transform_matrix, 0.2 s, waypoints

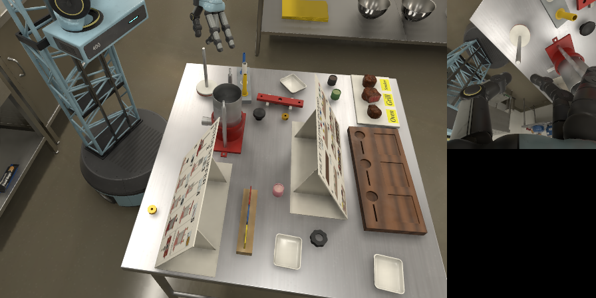R 472 216 291, -6 -26 -96, 96 -26 1, 37, tips 0 -32 176, 30 123 158, 0 28 178, -30 123 158. Base. Camera 1127 -638 1024, -33 48 -81, 84 54 -2
matrix: 0.256 0.965 -0.062 0.472 0.930 -0.263 -0.256 0.216 -0.263 0.008 -0.965 0.291; gripper: 0.037; thumb: 0.000 -0.032 0.176; index: 0.030 0.123 0.158; middle: 0.000 0.028 0.178; ring: -0.030 0.123 0.158
base: 0.000 0.000 0.000

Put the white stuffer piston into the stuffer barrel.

matrix: 0.255 0.965 -0.065 0.469 0.931 -0.263 -0.251 0.218 -0.260 0.003 -0.966 0.269; gripper: 0.038; index: 0.030 0.125 0.157; middle: 0.000 0.029 0.178; ring: -0.030 0.124 0.157
